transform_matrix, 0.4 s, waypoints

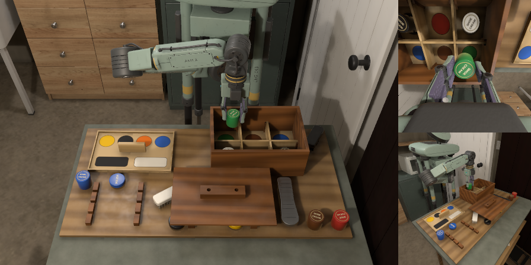R 481 80 154, 1 0 -100, 15 -99 0, 42. Base. Camera 1466 131 1097, -68 -11 -72, -15 99 -1
matrix: 0.989 0.148 0.006 0.481 0.148 -0.989 0.004 0.080 0.007 -0.003 -1.000 0.154; gripper: 0.042
base: 0.000 0.000 0.000

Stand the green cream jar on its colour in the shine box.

matrix: 0.989 0.149 0.000 0.475 0.149 -0.989 0.000 0.063 0.000 0.000 -1.000 0.122; gripper: 0.033
